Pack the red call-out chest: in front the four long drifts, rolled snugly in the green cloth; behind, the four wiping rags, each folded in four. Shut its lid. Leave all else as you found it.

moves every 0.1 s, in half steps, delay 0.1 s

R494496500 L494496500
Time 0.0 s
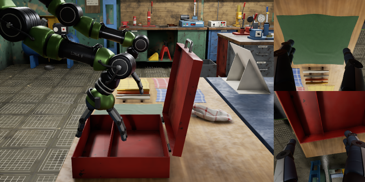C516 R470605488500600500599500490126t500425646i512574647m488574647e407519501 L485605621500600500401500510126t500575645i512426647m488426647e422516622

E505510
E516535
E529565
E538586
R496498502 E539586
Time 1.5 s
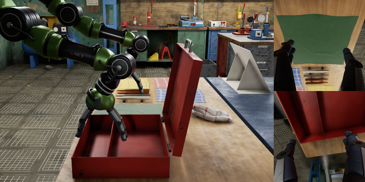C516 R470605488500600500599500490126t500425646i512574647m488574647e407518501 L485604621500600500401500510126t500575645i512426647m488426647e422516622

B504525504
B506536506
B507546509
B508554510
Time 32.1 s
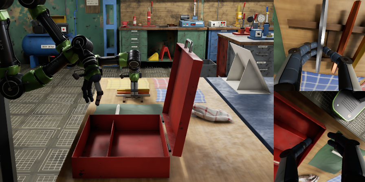C516 R452603574500600499437500578043t500470645i512530647m488530647e366589585 L493633699500600500499500600010t500515645i512488646m488488646e408575690

Lm500520491
Lt500485492i500516492
Lt500489495i500511495
Li500511495
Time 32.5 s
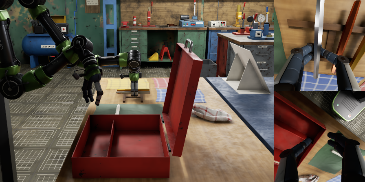C516 R452603574500600499437500578043t500470645i512530647m488530647e366589585 L493633699500600500499500600000t500502639i512497643m488498643e407576690

Lt500505503i500498501m500499501
L498494500t500508505i500496503m500496503
L496482499t500498500i500503499m500503499
L497470495t500487493i500512494m500512494
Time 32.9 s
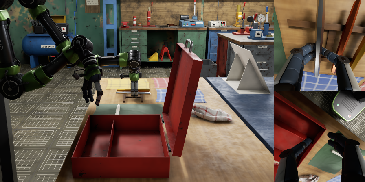C516 R452603574500600499437500578043t500470645i512530647m488530647e366589585 L494633699500600500499500600000t500507643i512495645m488495645e407576690

L496462491500504500500t500481488i500515492m500515492
L496458484500508500500t500483490i500515493m500515493
L492462475500516500500
L490468466500524500500i500513494
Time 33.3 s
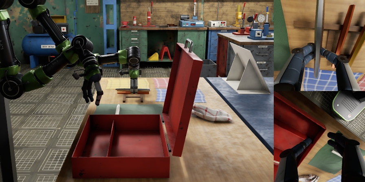C516 R452603574500600499437500578043t500470645i512530647m488530647e366589585 L493628697500600500502500600000t500502640i512498643m488498644e407576689

L486476457500528500500t500502502i500500501m500500501
L481480452500530500500t500493497i500507497m500507497
L479482445500530500500t500501501i500501500m500502500
L478484443500530498500t500491495i500509496m500509495
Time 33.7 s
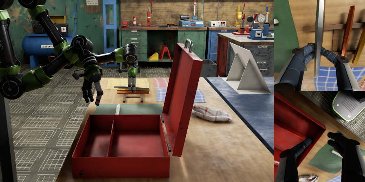C516 R452603574500600499437500578043t500470645i512530647m488530647e366589585 L491624690500600500517500599000t500504642i512498644m488498645e404577687

L478488443500530500500t500484490i500514492m500515492
L477490445500530500500
L478494449500530500500t500484490i500514492m500515492
L479496453500530500500t500485491
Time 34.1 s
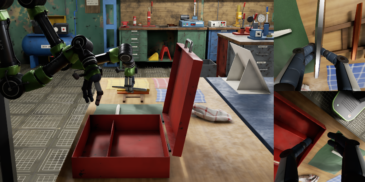C516 R452603574500600499437500578043t500470645i512530647m488530647e366589585 L488622681500600500533500594000t500503641i512499644m488500644e400580685

L480496458498530500500
L479498460498530500500
L479498462498530500500
L478498464500530500500
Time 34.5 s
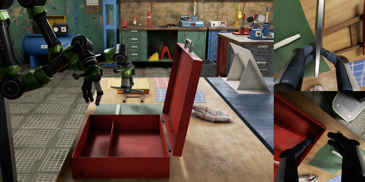C516 R452603574500600499437500578043t500470645i512530647m488530647e366589585 L485622674500600500548500588000t500503641i512499644m488500644e395581683

L478498465500530500500
L477498467500530500500
L477496467500530500500
L475498469500530500500
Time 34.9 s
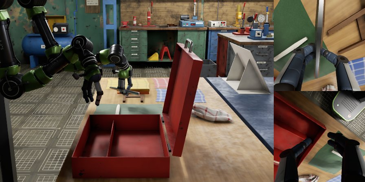C516 R452603574500600499437500578043t500470645i512530647m488530647e366589585 L482622668500600500562500578000t500503641i512499644m488500644e391583683

L475498467498530500500
L475498469498530500500
L477498469498530500500
L477498469500530500500
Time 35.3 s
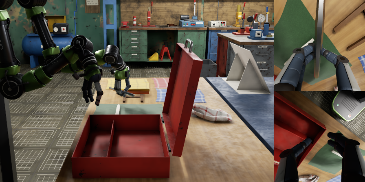C516 R452603574500600499437500578043t500470645i512530647m488530647e366589585 L478622663500600500575500567000t500503641i512499644m488500644e387585683

L479498470500530500500
L477500469500530500500
L479498468500530500500
L479498468500530500500
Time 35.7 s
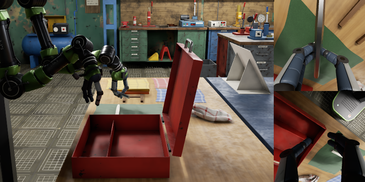C516 R452603574500600499437500578043t500470645i512530647m488530647e366589585 L475623658500600500585500553000t500503641i512499644m488500644e383586683

L481498468500530500500
L481500468498530500500
L484500465498530500500
L484500465498530500500
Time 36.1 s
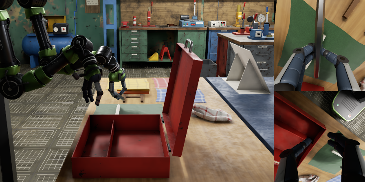C516 R452603574500600499437500578043t500470645i512530647m488530647e366589585 L472623653500600500593500538000t500503641i512499644m488500644e381586683

L487500464500530500500
L487500462500530500500
L490502460500530500500
L492506459500530500500
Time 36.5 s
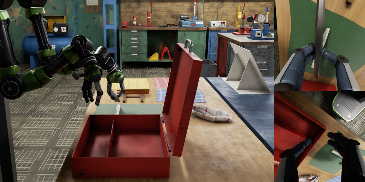C516 R452603574500600499437500578043t500470645i512530647m488530647e366589585 L470623646500600500598500522000t500503641i512499644m488500644e379587683

L493516455500530500500
L495526455498530500500
L496530460498526500500
L496526468498520500500
